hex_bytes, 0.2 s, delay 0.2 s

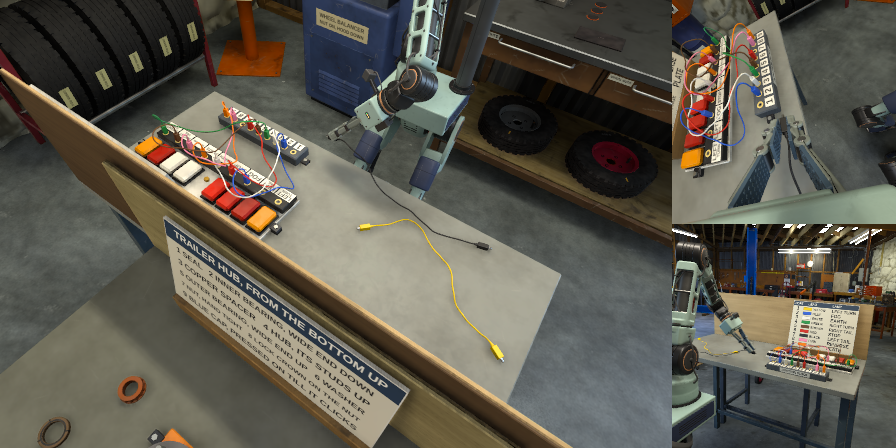R 25 731 841, -62 74 25, 55 19 81, 11. Base. Camera 836, 2 81 59, 100 -3 0

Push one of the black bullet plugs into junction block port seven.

90670E8237C2721996FFF800800800
